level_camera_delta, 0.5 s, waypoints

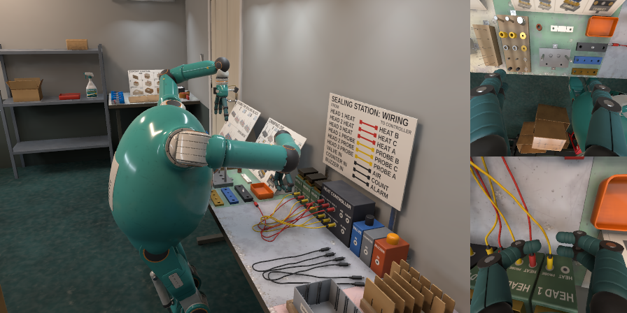R 222 669 1402, 6 98 -17, -37 18 91, 21, tips 0 -19 129, 12 18 130, -12 19 130. L -59 397 1691, 0 100 0, 31 0 -95, 126, tips 0 75 145, 12 -74 147, -12 -74 147. Base. Camera 733, 0 34 94, 100 -1 0

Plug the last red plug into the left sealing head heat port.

R450500489506431506499t500500500i500500500m500500500 L500500500500500500500 B500500500
